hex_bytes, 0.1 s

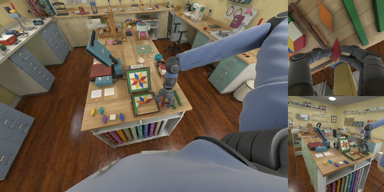R 153 667 427, -1 100 1, 92 1 -38, 22, tips 0 -24 159, 15 21 160, -15 20 160. Base. Head -12 52. Camera 713, 0 80 61, 100 1 0

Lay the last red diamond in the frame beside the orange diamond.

75A6C180680080491BF36800800800800800800800800800800800800800800
